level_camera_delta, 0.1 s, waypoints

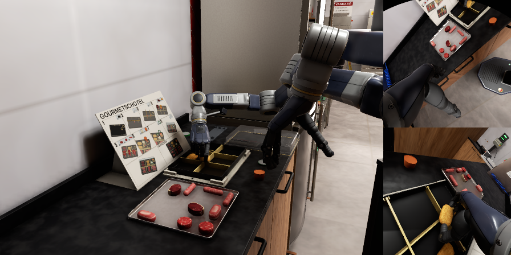R 37 506 1138, 0 100 0, 6 0 -100, 32, tips 16 15 109, 16 78 109, 6 45 64, -10 42 58, -21 41 52. L 225 276 622, 32 93 -20, 79 -37 -48, 96, tips 15 12 123, 21 -106 124, 4 -106 125, -13 -107 122, -28 -104 102. Base. Camera 549, -1 31 95, 100 3 0

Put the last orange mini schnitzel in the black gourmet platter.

R500508500501500500486t499504500i501496499m500500500r500500500l500500500 L500500499501500500500 B500500500
